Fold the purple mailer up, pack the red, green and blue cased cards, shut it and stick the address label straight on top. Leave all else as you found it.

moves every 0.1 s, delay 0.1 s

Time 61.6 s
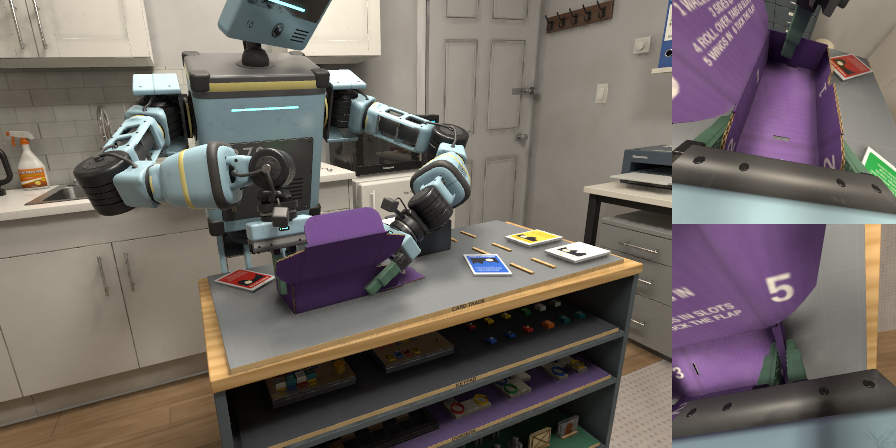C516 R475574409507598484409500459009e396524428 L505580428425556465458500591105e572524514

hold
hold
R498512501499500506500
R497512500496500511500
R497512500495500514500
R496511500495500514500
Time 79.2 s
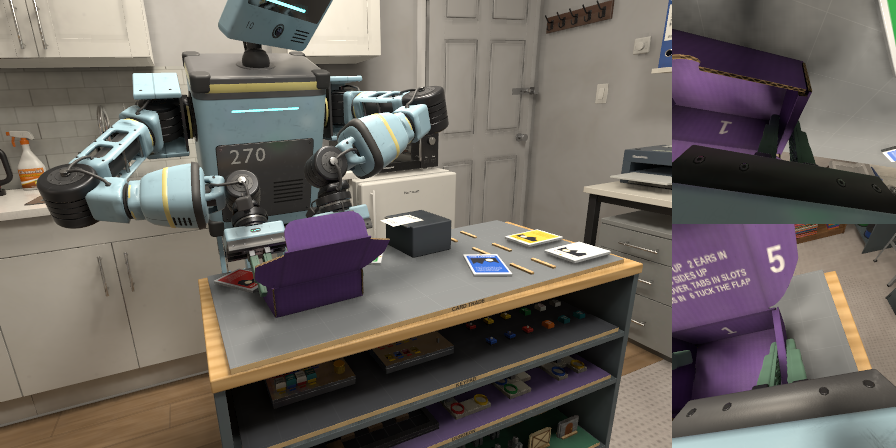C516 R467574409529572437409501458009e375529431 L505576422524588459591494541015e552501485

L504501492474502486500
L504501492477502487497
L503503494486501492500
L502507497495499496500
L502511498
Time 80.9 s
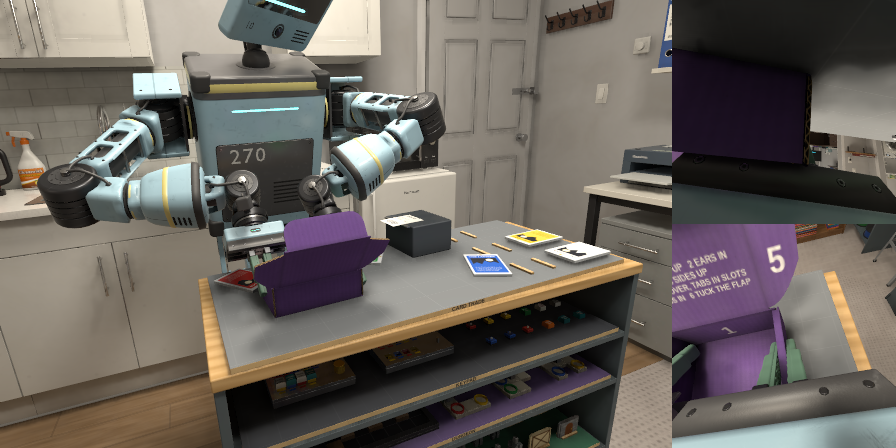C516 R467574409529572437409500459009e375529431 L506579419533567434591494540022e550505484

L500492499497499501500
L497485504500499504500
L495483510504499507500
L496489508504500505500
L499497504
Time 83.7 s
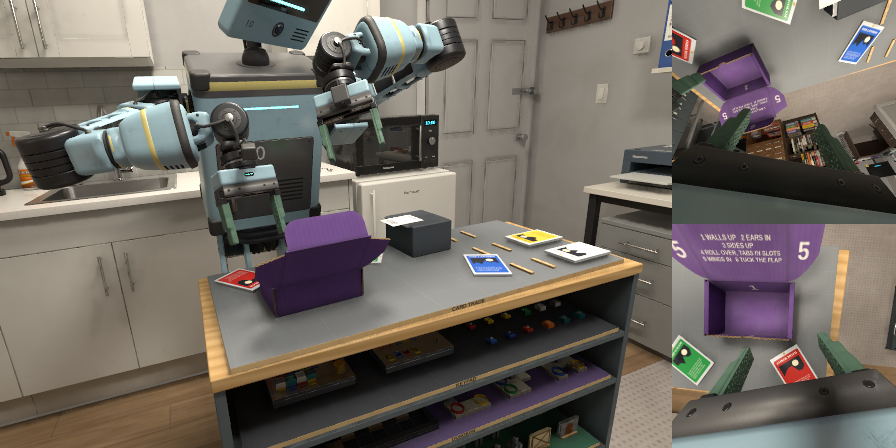C516 R461556427514597479427496432090e380511425 L511518444517588456593471478090e567462510

R494530514520484522500 L516498533519534485500
R494528512518486518500 L516501533520534487500e510499519
R496521510514489513500e520508501 L516502533520535488500e509500518
R498512506508494507500 L515506533520536489500e511504517
R500502501503498502500 L515512533519536491500
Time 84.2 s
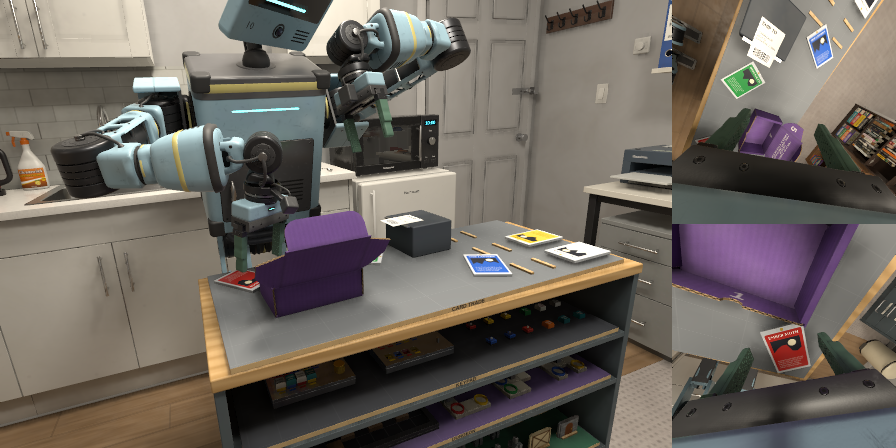C516 R458569433483598510448500415090e391515425 L520517462519595476550469419090e573462520

L515529532519535493500
L514543529517532495500
L512555522514526497500e511526504
L509561516510520498500
L506555512507514499500
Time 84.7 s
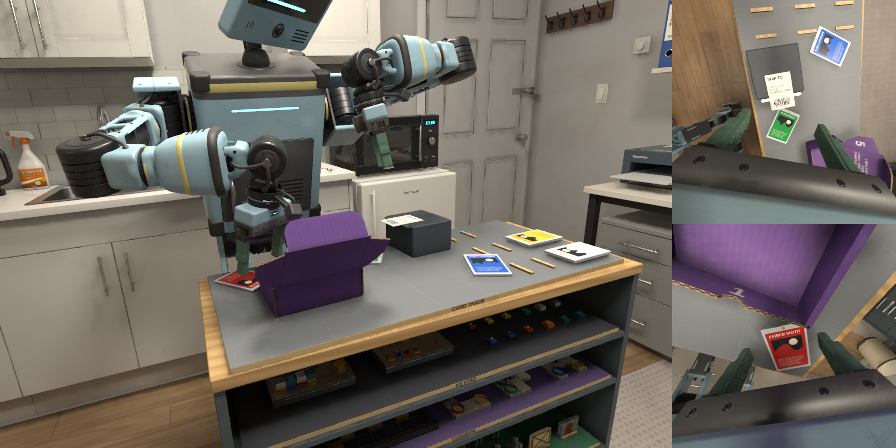C516 R458569433482598511449501414090e391515425 L528538476520598493494494400090e580475523

L504542509505510499500
L502523505503506500500
hold
L500500500
hold
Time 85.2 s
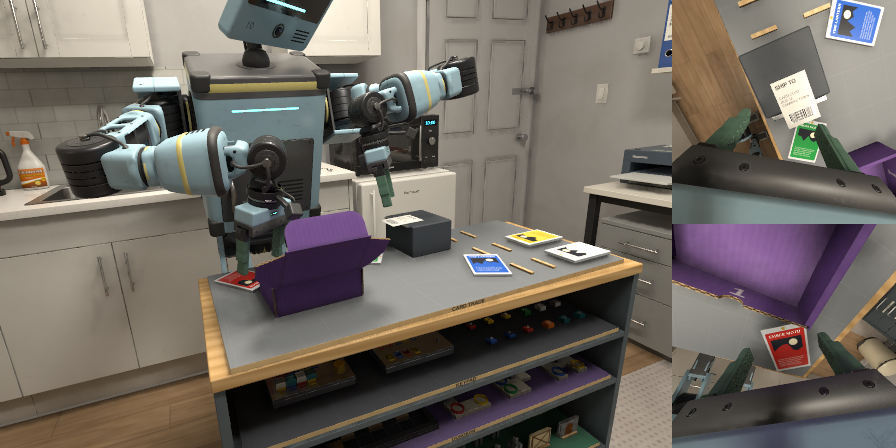C516 R458569433483598511449501414090e391515425 L529552480520598497481500402090e581482523

hold
hold
L500499500
hold
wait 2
R499510499
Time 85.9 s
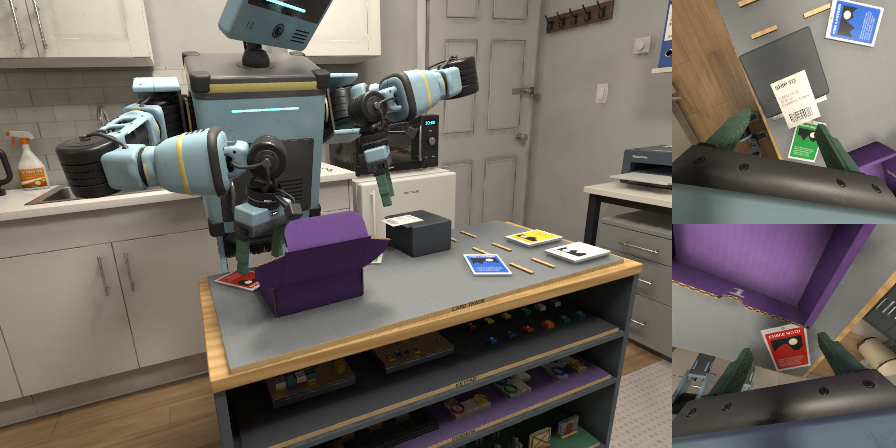C516 R458569433483598511448501414090e391515425 L529552480520598497481500402090e581482523

R499520499499501500500
R499525499
R500521500
R499515500
R500508500500500500479
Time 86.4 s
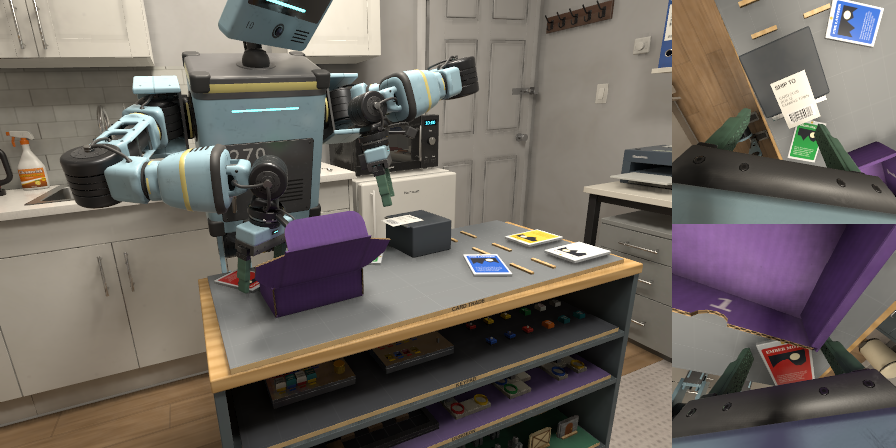C516 R458580433482598511448500415090e391520426 L529552480520598497481500402090e581482523

hold
L500500499
L500500499
hold
R499502499500501501495
R499500499
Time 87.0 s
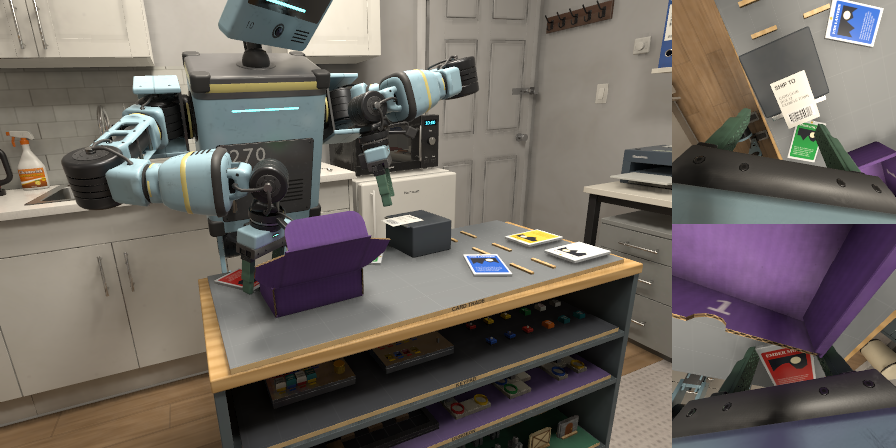C516 R458580433483598511448500415073e391521427 L529552480520598497481500402090e581482523

R499494499
R500484499499499500500
R506471504499493497500
R512463508500486496500
R521459512499477494500e514477496
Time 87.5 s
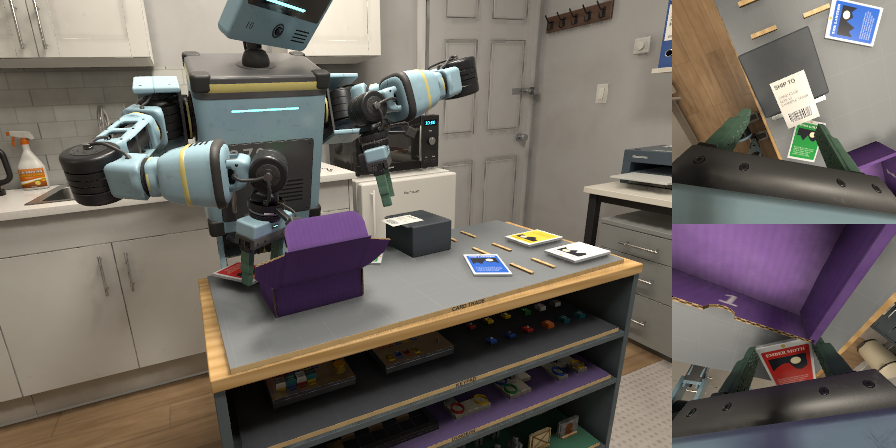C516 R459572434484598509453501412073e392516425 L529552480520598497481500402090e581481523

R528459513498471492500
R534467507498468492500
R539479497497467492500
R545494485496468493500
R546505477495470494500
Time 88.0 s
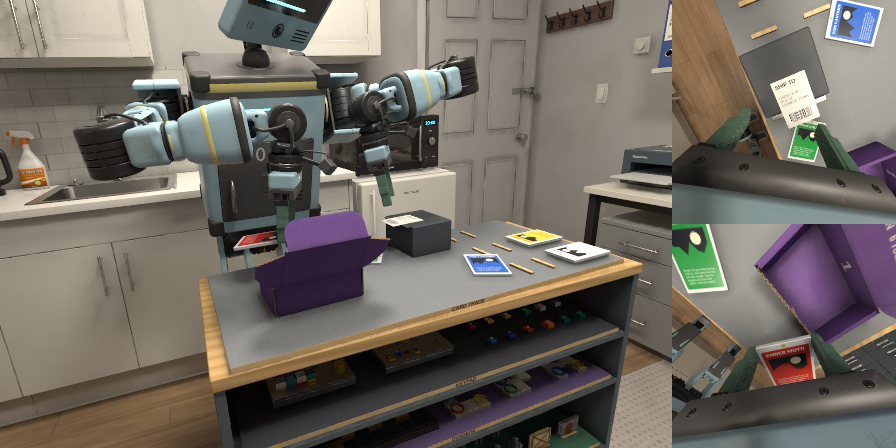C516 R477555436496600498507498400073e406507425 L529552480520598497481500402090e581481523

R541509477495474495500
R532508481495480496500
R517505489497489498500
R505502495
hold
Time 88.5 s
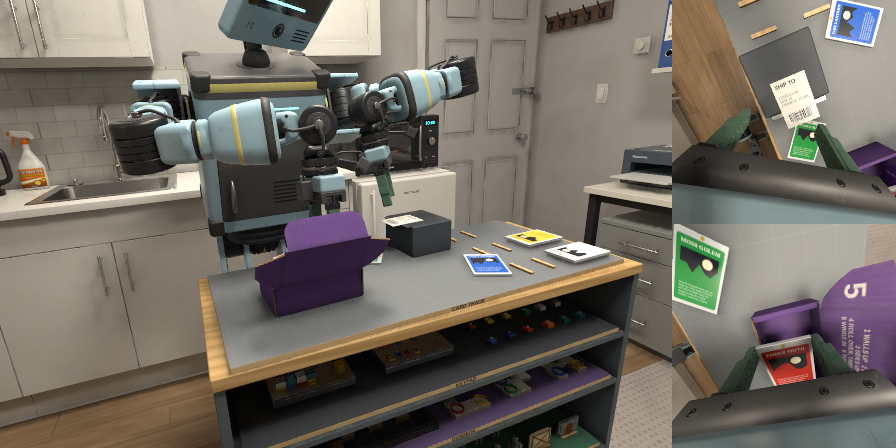C516 R493558426504600491541490409073e414507428 L529552480520598497481500402090e581481523

hold
R502512495502500501500
R504522490505500502500
R503526492506501502500e507510504
R502524496504501502500
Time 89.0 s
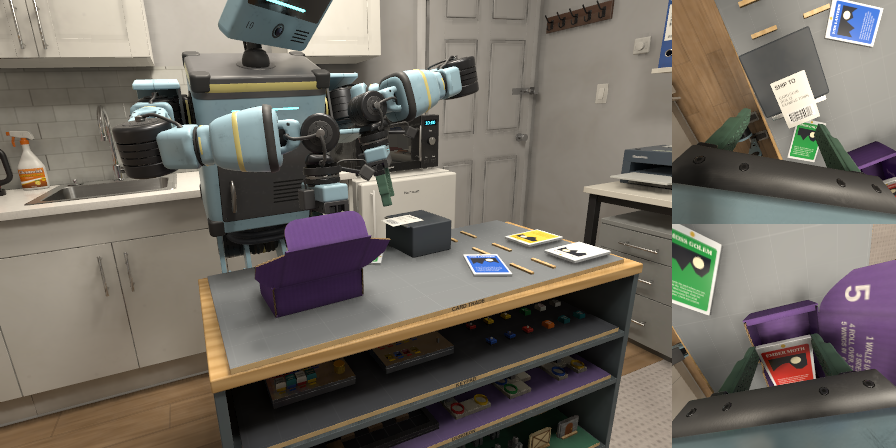C516 R494563424503600494542494409073e416510429 L529552480520598497481500402090e581482523

R500521499503500502500
R500518501
R500513501
R500507500501500500510
R500503499501500500504
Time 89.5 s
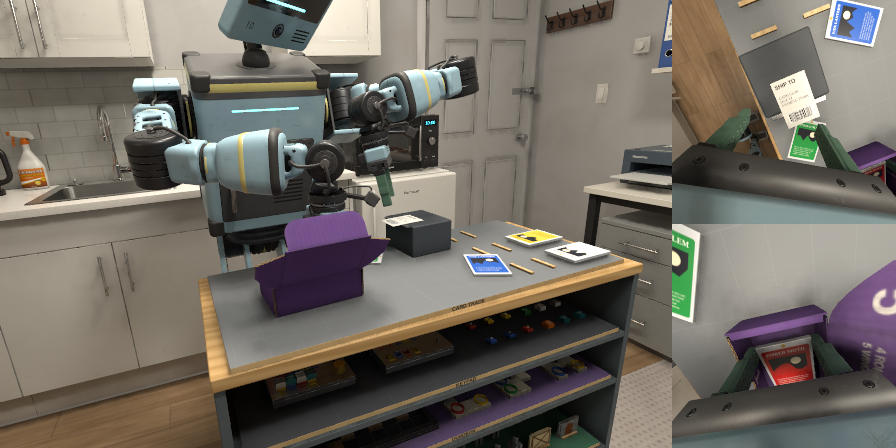C516 R494574423500600499541499409074e418514430 L529552480520598497481500402090e581481523

hold
hold
R500499500
R500491500
R498480499500500499493
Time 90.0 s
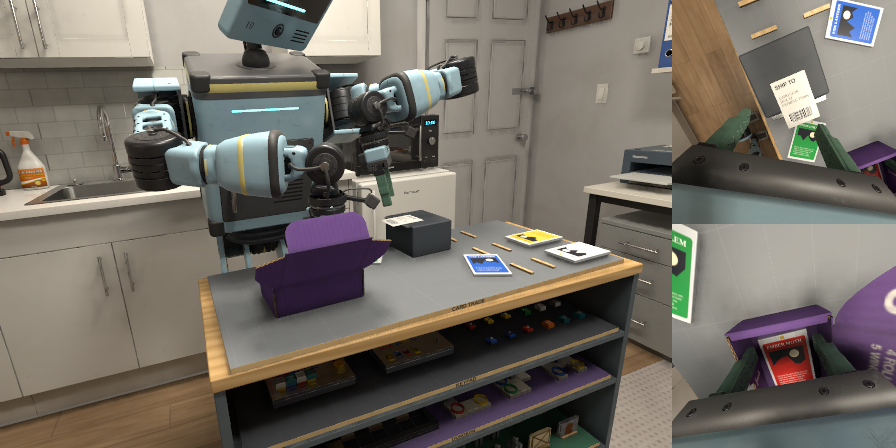C516 R494574423500600500541500409077e418514430 L529552480520598497481500402090e581482523

R492469497500502496500
R482464493502504491470
R470465486509507486500e446493484
R461469479516509483500 L497501499
R460472471520510483500 L488507494
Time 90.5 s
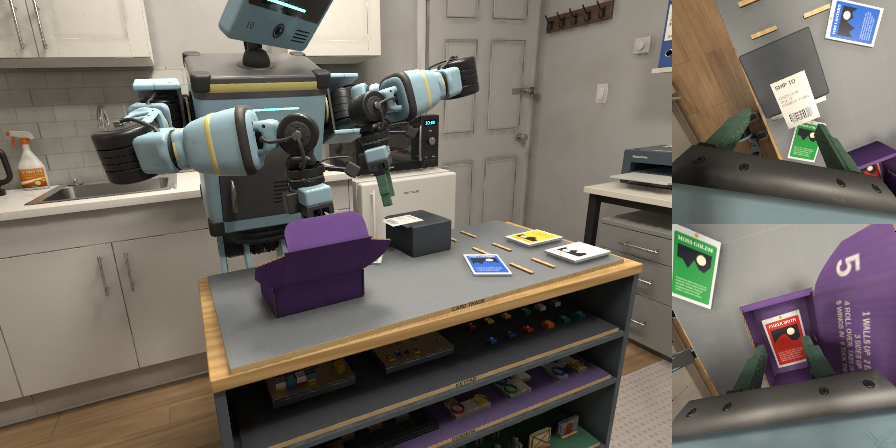C516 R484557419516598507534501406040e396510425 L529552480520598496481500402090e581481523

R462476465522509484500 L477514489
R469480457521508485500 L466520483e477506454
R475485452520507486500 L460524479e471509449
R481489455517506488500 L461524480e471512454
R486491460514505491500 L466521483
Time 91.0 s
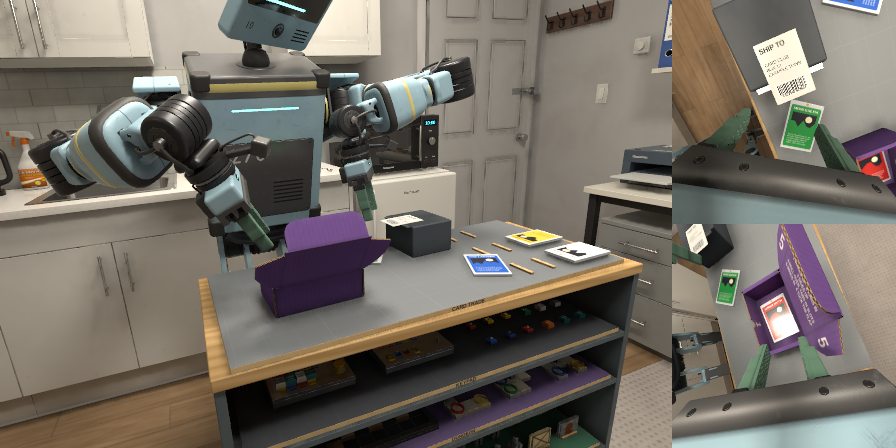C516 R466546398547581535523527407040e381514425 L513562472520598497481501402090e568486501

R490493464512504493500 L471518486
R492494470510503494500 L476514488499500500500
R493496477508503495500 L481512490
R494497481507502496500 L484510492
R496497488504501498500 L490506495
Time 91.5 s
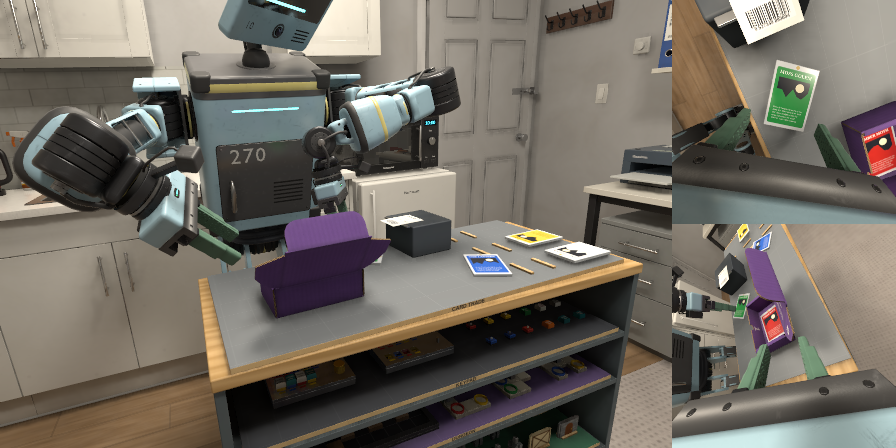C516 R460542381559566546522542412040e395509424 L499570466521598496482500402090e557492489

hold
R500501499
hold
hold
L500509501
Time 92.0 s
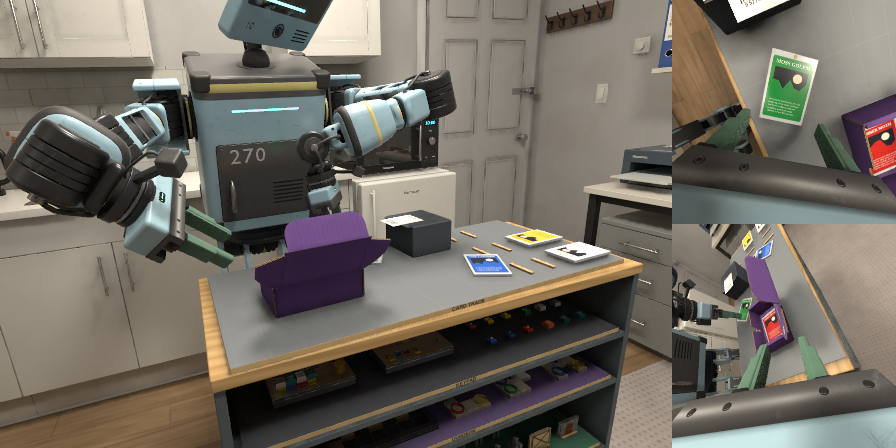C516 R460542379560564547522543413040e397508424 L498571465521598496481500402090e556492488

L500519501
L500523501
L500521501
L500515501
L500508500500500500480
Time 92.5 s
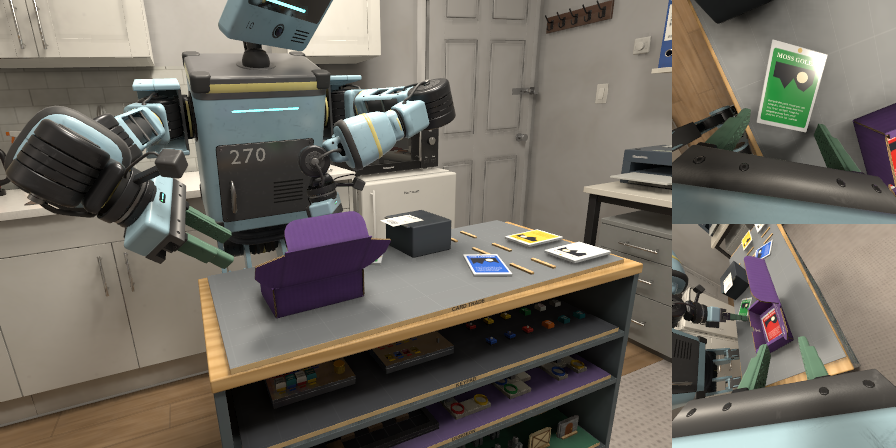C516 R460542379560565547522543413040e397508424 L498580466521598496481500402090e556499488

hold
hold
hold
hold
L500501499500500500495
L500499499e500496500
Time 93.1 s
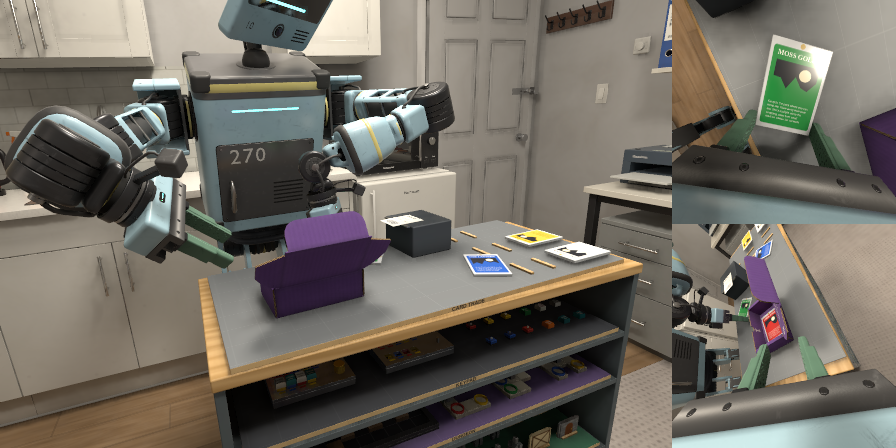C516 R460542379560565547522543413040e397508424 L498581466521598497481500402073e555499488

L500492499e501491500
L499483497
L493475486499498501500
L487470471498495501500
L481472459498494502500
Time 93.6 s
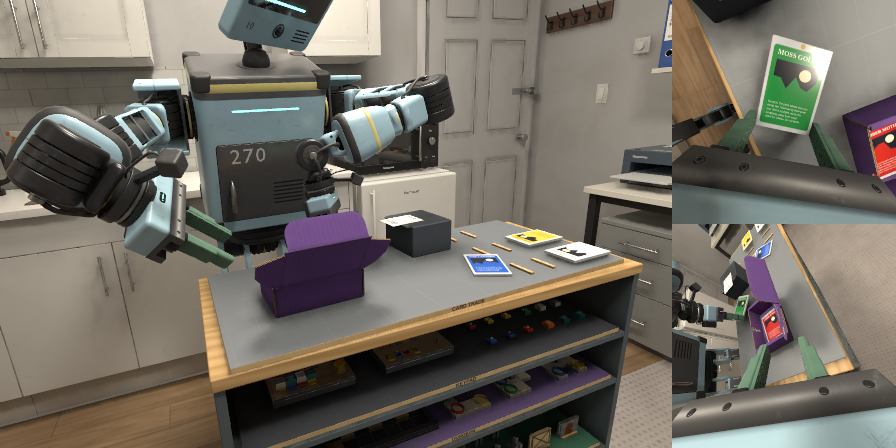C516 R460542379560565547522543413040e397508424 L495572460520598496485499401073e553493486

L477475451498493503500
L476478447497489503500
L475481446496485505500e468496482
L474487446494479507500e468500484
L475492446493473509500e469506486
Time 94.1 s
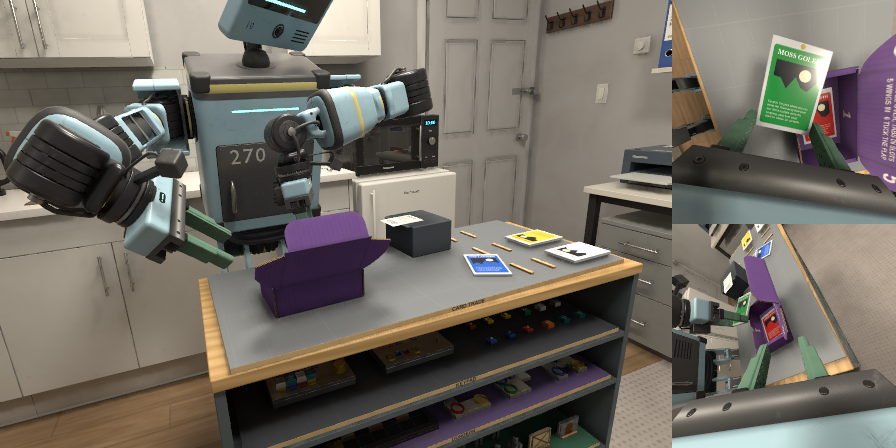C516 R460542379560565547522543413040e397508424 L481561432513599495510493401073e537491477

L478498454493473509500e473509489
L483500465495478508500
L491500481497488505500
hold
L500501500499499500500
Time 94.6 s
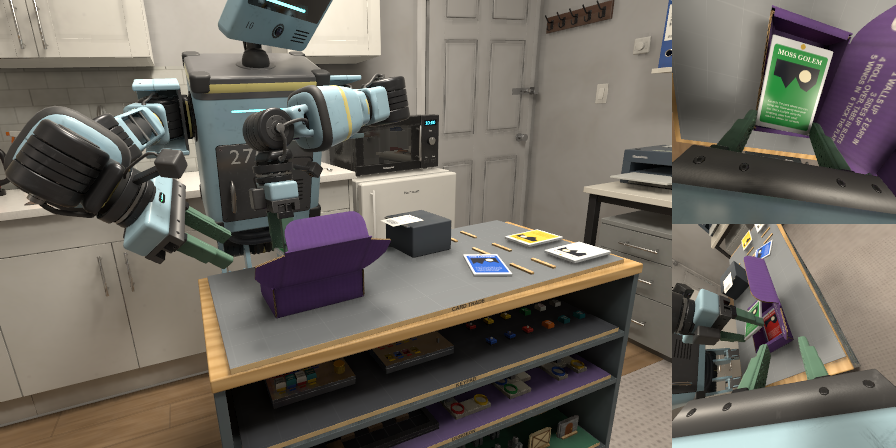C516 R460542379560565547522543413040e397508424 L473560417504600491541490409073e527494474

hold
hold
L500500500
hold
L501505497502501500500
L504514492504501502500
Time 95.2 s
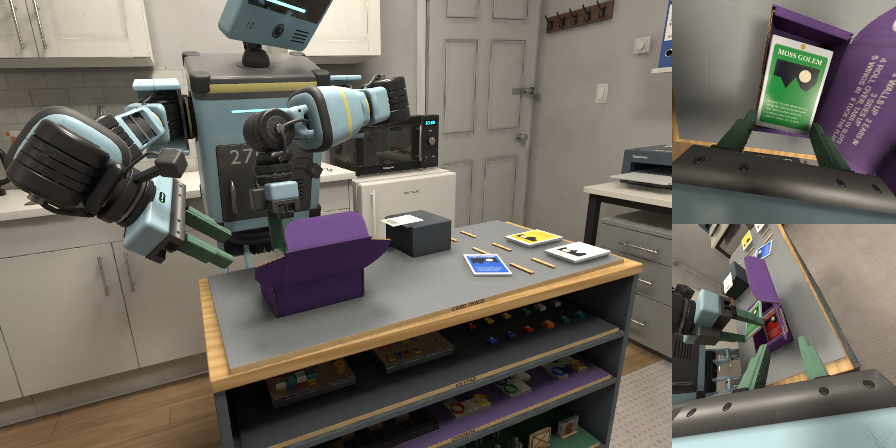C516 R460542379560565547522543413040e397508424 L473561417504599491541490409073e527494474

L504522492505501503500
L503524494504500502500
L501522498504500501500
L500520499503500501500
L500515500
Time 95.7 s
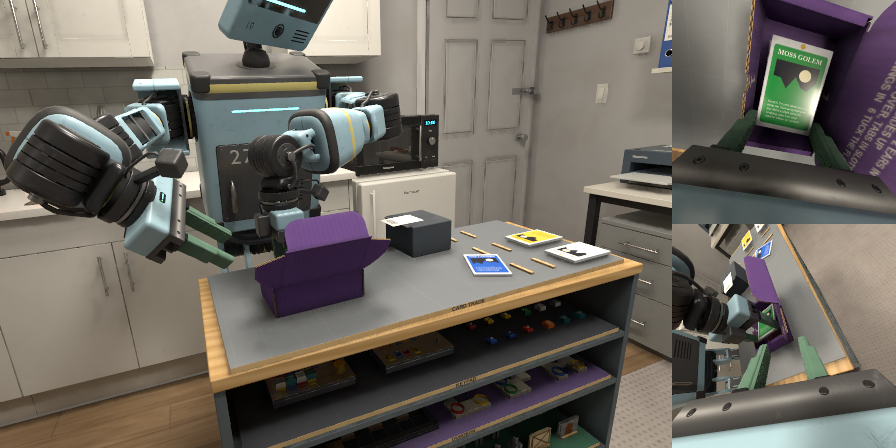C516 R460542379560565547522543413040e397508424 L475572414501600499541499409073e523502473

L500510500
L500505500500500500510
L500503500500500501504
hold
hold
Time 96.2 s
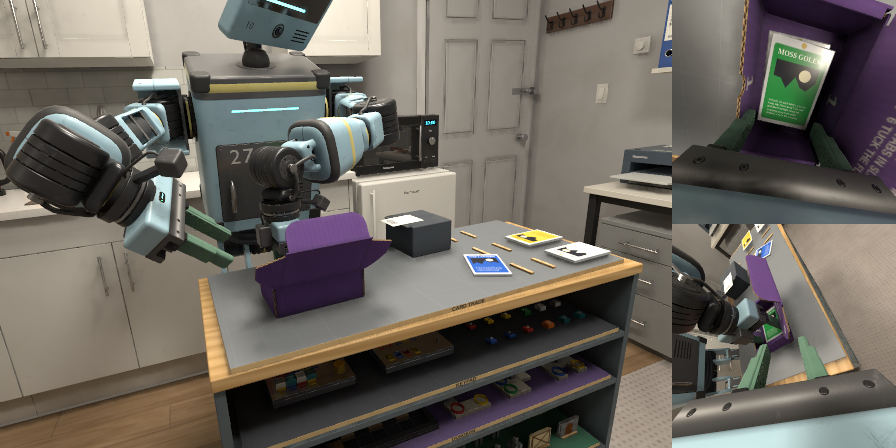C516 R460542379560565547522543413040e397508424 L474575414500600500541500409077e522505473

hold
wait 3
L501495500
L501486500e501489499
L506476503498497499492
L516470509495491499500
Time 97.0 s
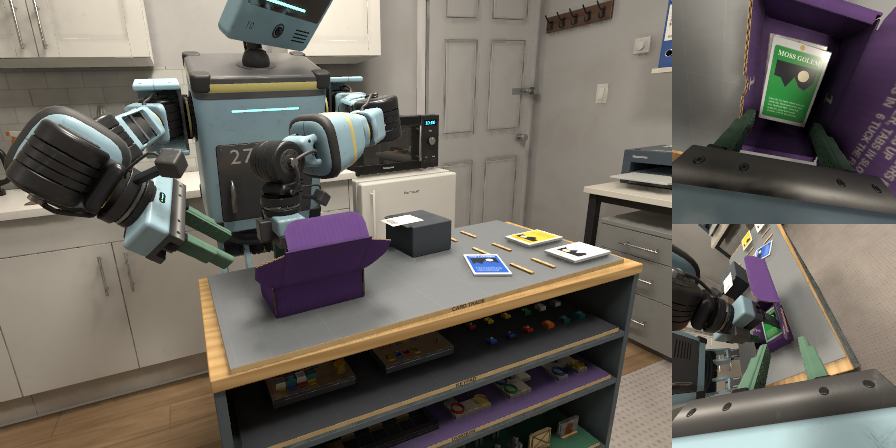C516 R460542379560565547522543413040e397508424 L475570415501600499542499409071e524501473

L531474516493482500519
L546482520493474502500e555484523
L555489523494470504500e559489531
L559492524495468505500e556493536
L558494524496470505500e551496540
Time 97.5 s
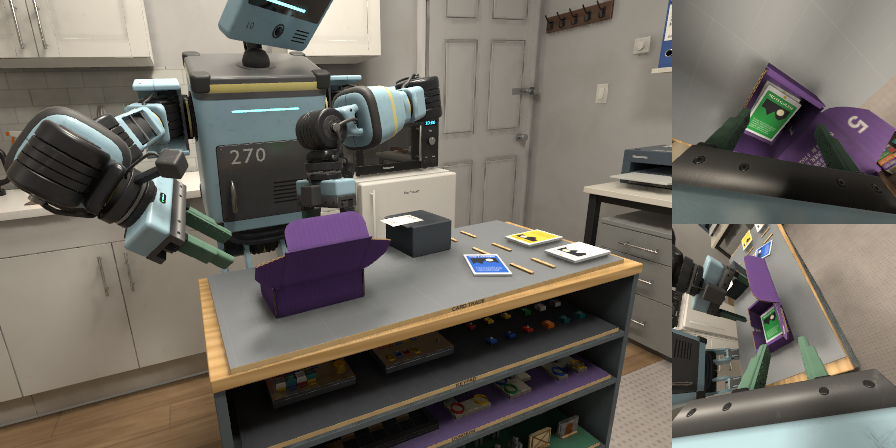C516 R460542379560565547522543413040e397508424 L500561425500599487579492439090e553494486

L558496524497474505500e546498543
L558501525498479504500e541502544
L559506525498484503500e536504545
L558510525499489502500e531506545
L557511524499492502500e526506545
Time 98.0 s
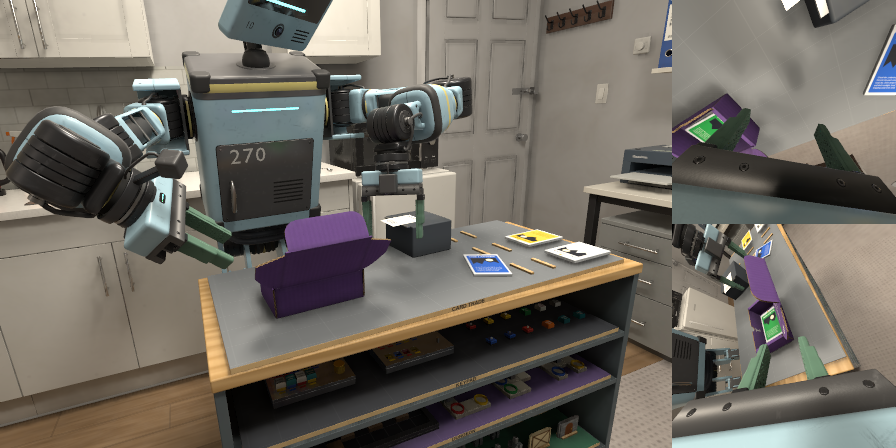C516 R460542379560565547522543413040e397508424 L532562437498598482596496471090e575495509

L557512524499493502500e522506544
L558513524499493501500e518506543
L558513524499493501500e514506540
L557512524499493502500e511505539
L552512523499494502500e508505534
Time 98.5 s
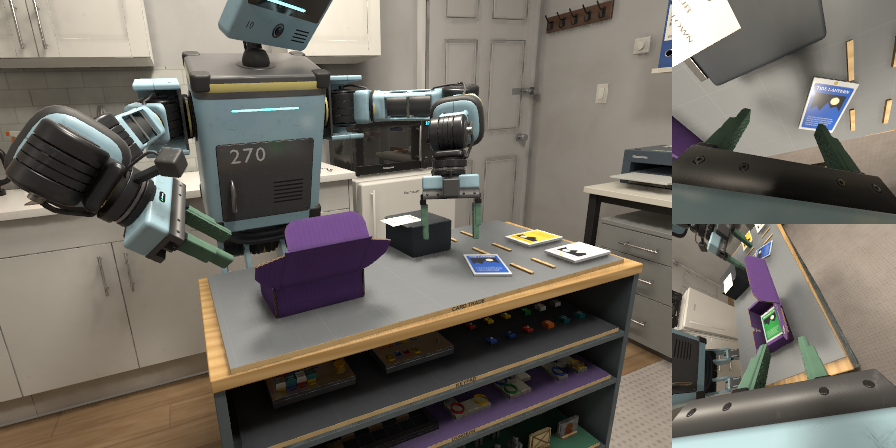C516 R460542379560565547522543413040e397508424 L563568449498598480599499484090e585498532

L543509519499495501500e505503525
L529506512500497500500
L513503505
L503500500500499500500
hold
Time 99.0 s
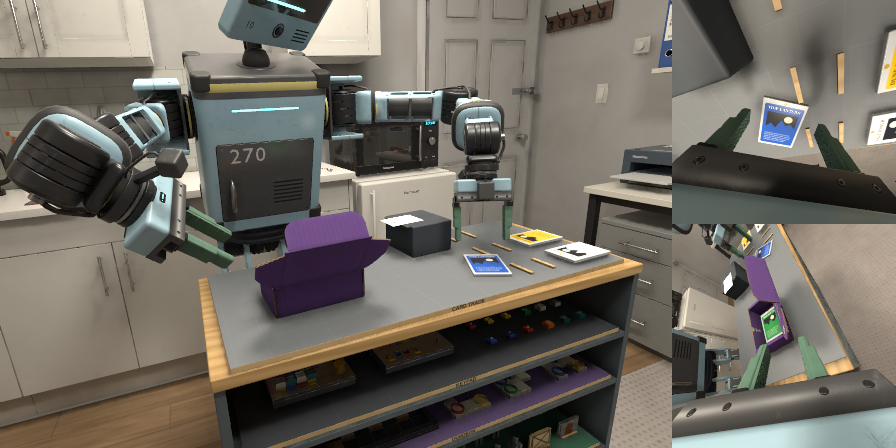C516 R460542379560565547522543413040e397508424 L576571454498598480599500489090e587499540

hold
L500510501
L499520501
L499524500
L500520499
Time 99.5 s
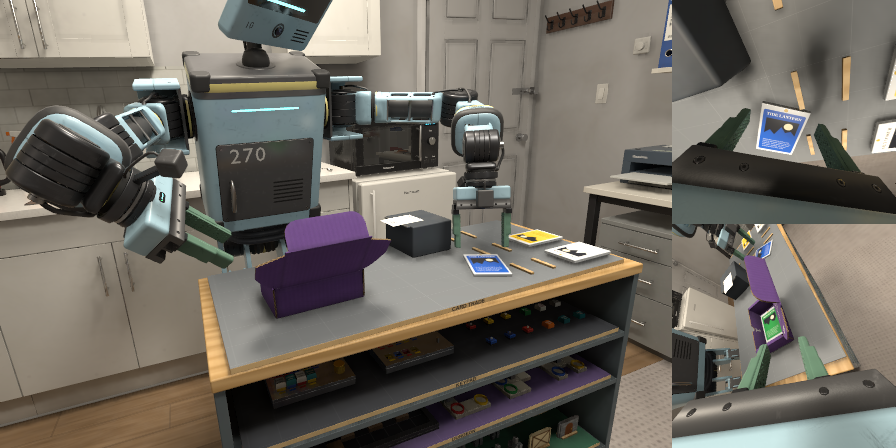C516 R460542379560565547522543413040e397508424 L576578454498598480599500489090e587501539

L501514500
L500508500500500500480
hold
hold
hold
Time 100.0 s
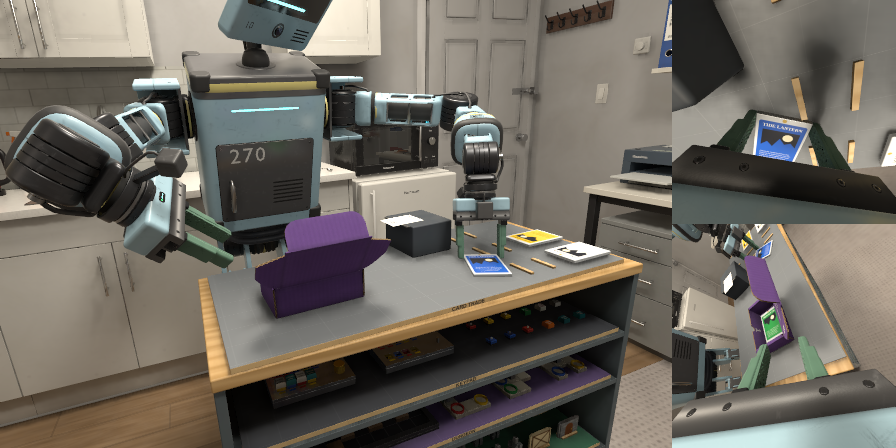C516 R460542379560565547522543413040e397508424 L576582454497598480599500489073e587503538

hold
L501501500500500500495
L500499500
L500491500
L497481499500501499500
L481473494500509497500
L462471488502519495500e497487481
L449472482503525493500e494486469
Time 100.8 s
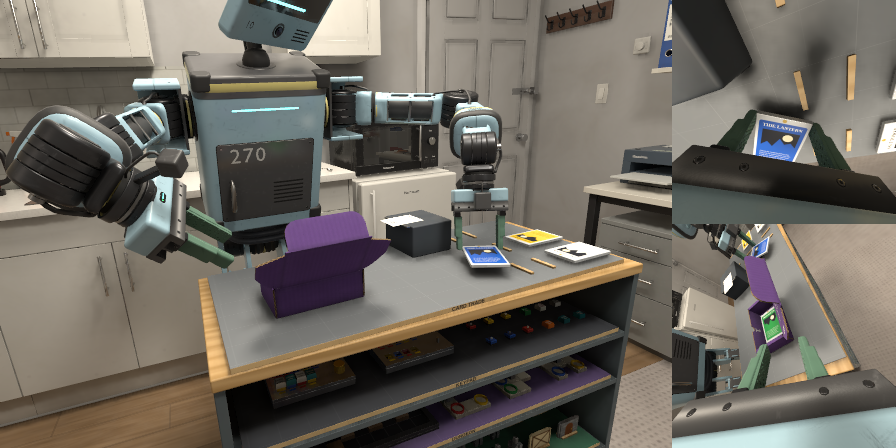C516 R460542379560565547522543413040e398508424 L571573453498598480598498480073e586499535

L443475480504528493500e491487463
L441477480504530493500e487488458
L441476479504530494500e482486454
L440479479504528494500e478487453
L440483478503526495500e473489452
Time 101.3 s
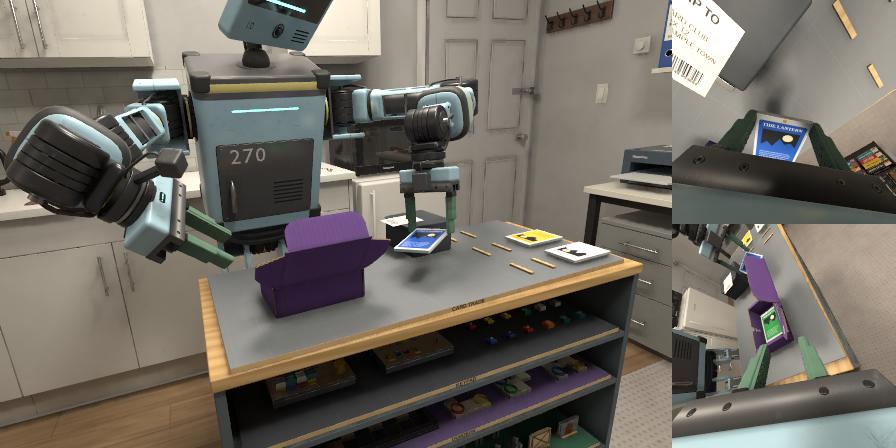C516 R460542379560565547522543413040e397508424 L540560443502599487573489433073e577492512

L439490476503522496500e468493452
L439498475502517498500e463497452
L438505474502512499500e458503453
L441510474501509499500e455506457
L449509477500507499500
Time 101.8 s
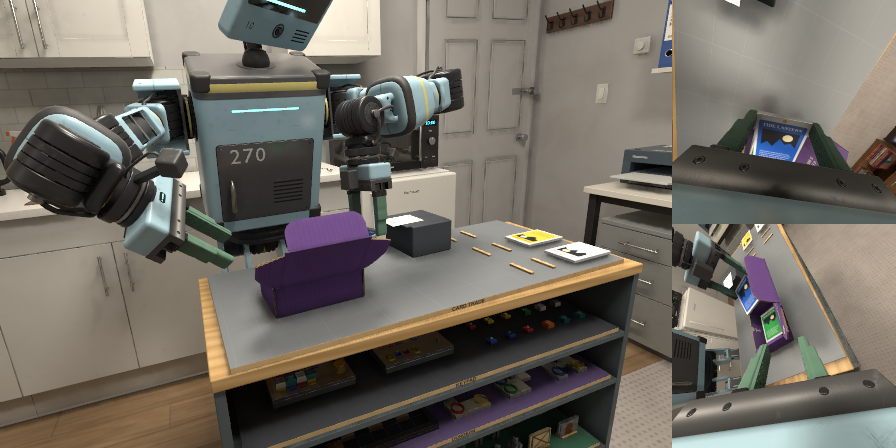C516 R460542379560565547522543413040e397508424 L506558431504599491546490412073e556491488

L461507483500506499500
L479504491
L494501497
hold
hold
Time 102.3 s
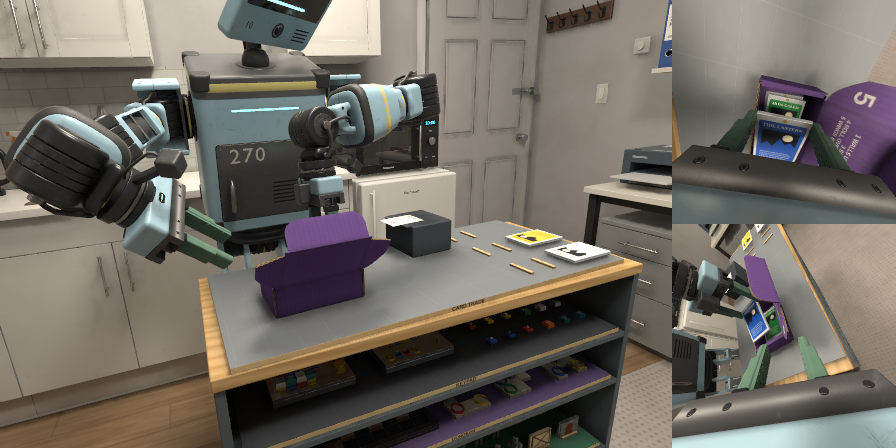C516 R460542379560565547522543413040e398508424 L492561425505599490540489409073e546493482

L502508496503500502500
L504517493505500503500
L504523494505500503500
L502522496504500502500
L501521499503500501500
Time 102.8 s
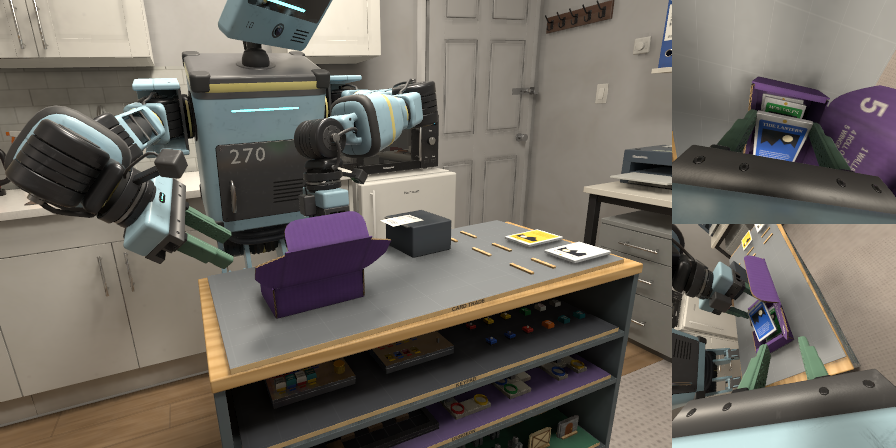C516 R460542379560565547522543413040e397508424 L494568423501600497540497409073e544499481

L500518500502500501500
L500513500e497504498
L500507500501500500510
L500504500501500499504
hold
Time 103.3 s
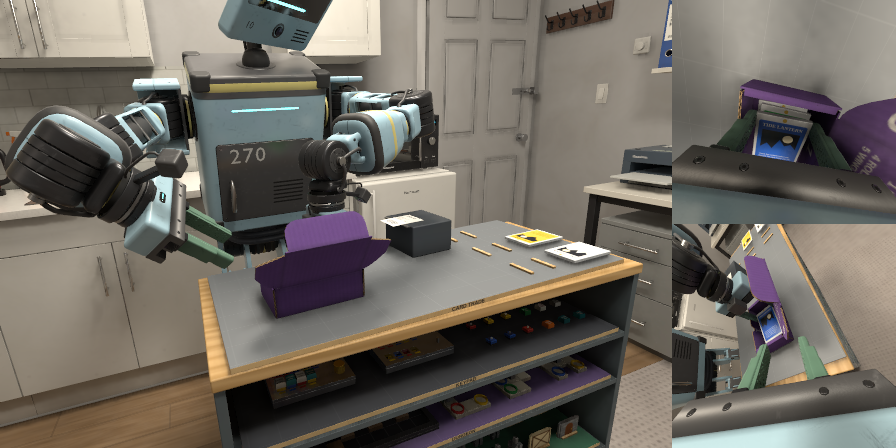C516 R460542379560565547522543413040e397508424 L494575423499600500540500408077e543502480

L500501500500500500497
L501498500
L500490500
L500479500499500500495
L504468500497498502500
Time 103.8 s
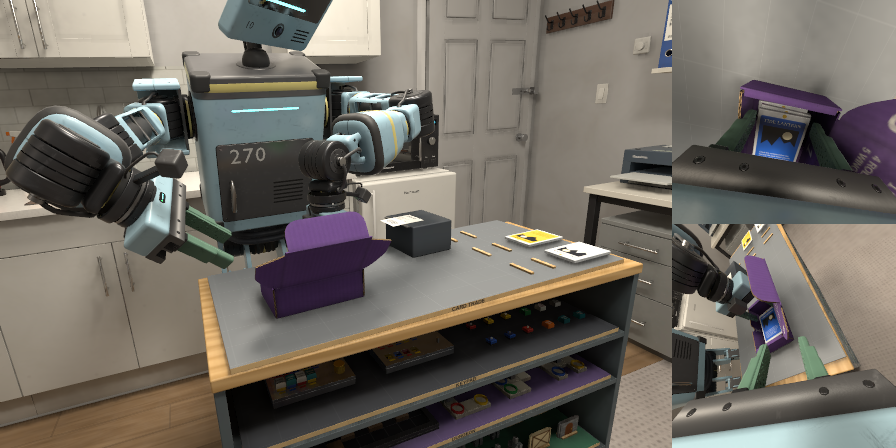C516 R460542379560565547522543413040e397508424 L494574423500600500540500408075e543501480

L510461499495496506470
L518456494495494514500
L527456489496492522500e534494525
L534461486498490528500e532503526
L537468485499489532500e527514524
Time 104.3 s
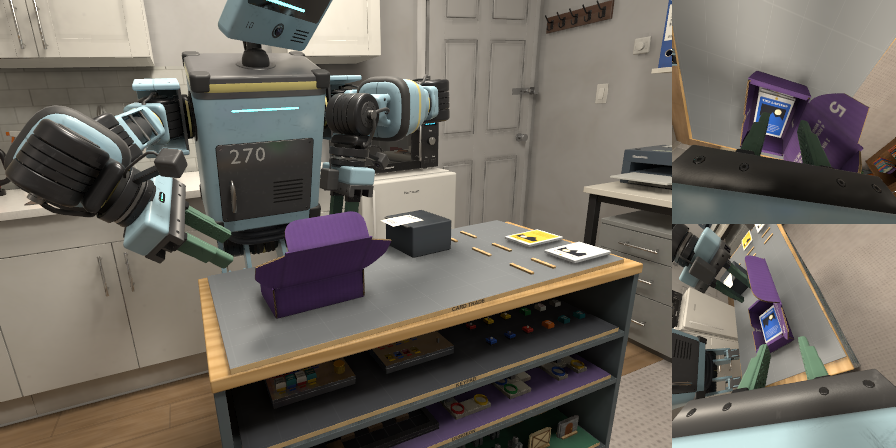C516 R460542379560565547522543413040e397508424 L503551419476597492550505413040e559496490

L538484484501490534500e518525519
R501502501 L539499484502491534500e507531509
R508509505500501500500 L534508486503492529500
R515516510 L526509490502494523500
R511513509 L513507495501497513500
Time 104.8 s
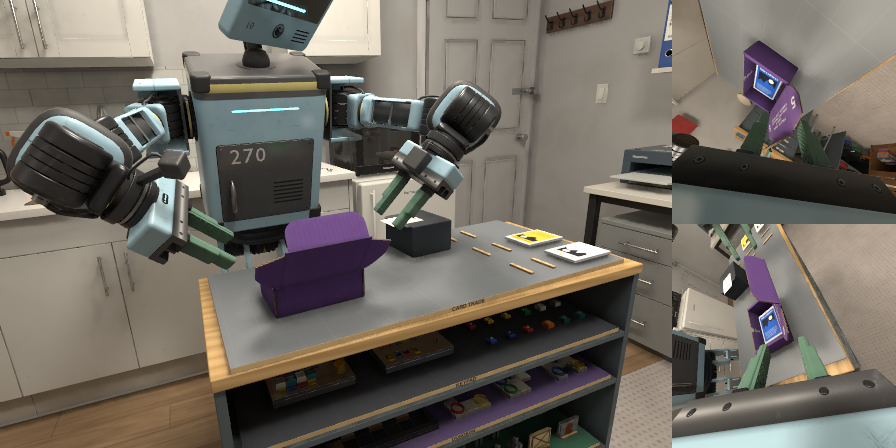C516 R462544380560565547521543412040e396511425 L522546411429569487552539424040e562509494

R504504503 L505502498
R500499500
hold
hold
hold
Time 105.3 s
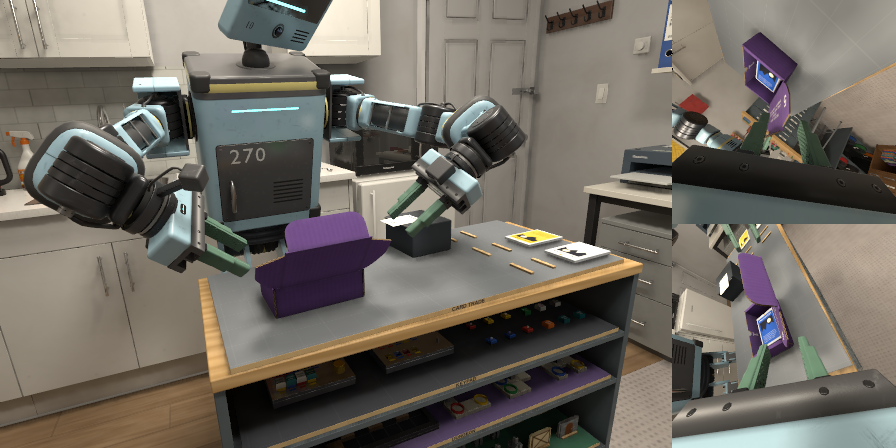C516 R464547382560565547521543412040e396512425 L525548410424564486550543425040e561510494

R509508506500500500484 L489510496501500500484
R517516512501500500478 L479519493501500500478
R518519514501500500500 L476521493
R514515511 L482516495
R510510508 L488510498
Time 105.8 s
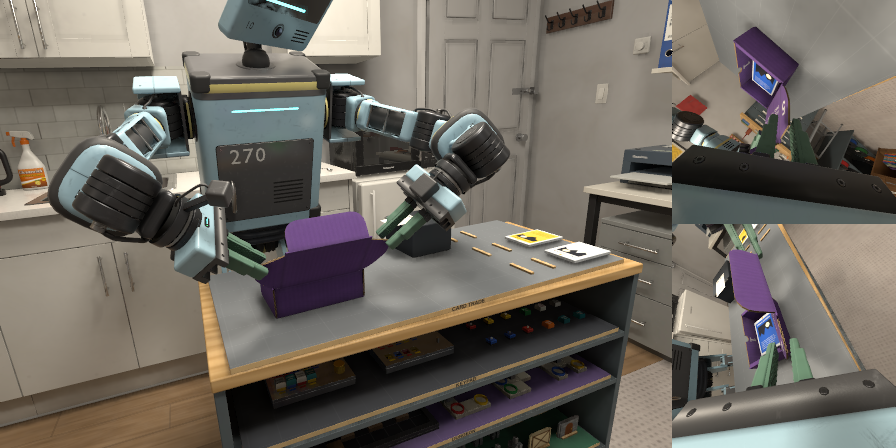C516 R471553387560564547521544413018e397518426 L516555407424564487550544425018e557514491

R506506505500500500482e499501500 L493506499500500499482
Re498499499 L497503499
L498502500500500500500
L499506500
R500507499499502501500 L499506499500499499500
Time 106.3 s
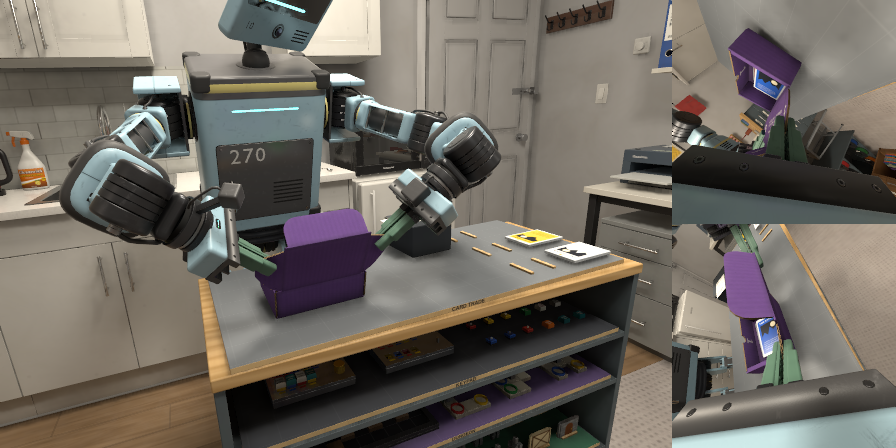C516 R473553388561563548522544413002e397517426 L514555408424564487550544426002e556515491

R499507501497507504500 L498506501500494496500e512497511
R498506503495513507500 L497505504501487492500
R497505506495520512500 L495503507505480489500
R498503508496526516500 L493502507509474488500
R499503508498530517500 L492502506511471489500e515470510
